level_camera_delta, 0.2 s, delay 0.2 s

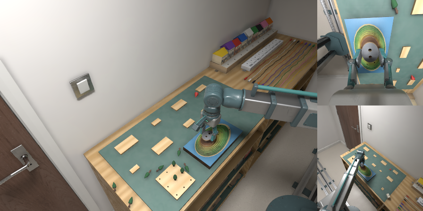R 171 743 600, 0 100 0, -69 0 72, 44. Base. Camera 1696, -5 68 74, 100 7 0

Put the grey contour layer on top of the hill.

R501510500501500499490 B500500500
